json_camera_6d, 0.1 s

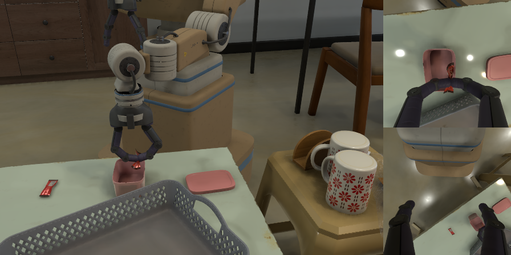R -187 -234 1027, 1 89 46, 84 24 -49, 126, tips 0 -74 146, 0 74 147. L -129 79 833, 1 89 45, 99 -6 9, 0, tips 0 13 130, 0 1 131. Camera 519, -1 -89 -45
{"right": {"position": [-0.187, -0.234, 1.027], "rotation": [0.543, -0.387, 0.746, 0.840, 0.242, -0.486], "gripper": 0.126, "thumb": [0.000, -0.074, 0.146], "index": [0.000, 0.074, 0.147]}, "left": {"position": [-0.129, 0.079, 0.833], "rotation": [-0.111, -0.446, 0.888, 0.994, -0.059, 0.095], "gripper": 0.000, "thumb": [0.000, 0.013, 0.130], "index": [0.000, 0.001, 0.131]}}

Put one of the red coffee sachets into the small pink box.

{"right": {"position": [-0.187, -0.234, 1.027], "rotation": [0.543, -0.386, 0.746, 0.840, 0.241, -0.486], "gripper": 0.126, "thumb": [0.000, -0.074, 0.146], "index": [0.000, 0.074, 0.147]}, "left": {"position": [-0.144, 0.091, 0.846], "rotation": [-0.068, -0.450, 0.891, 0.998, -0.032, 0.060], "gripper": 0.000, "thumb": [0.000, 0.009, 0.127], "index": [0.000, 0.007, 0.126]}}
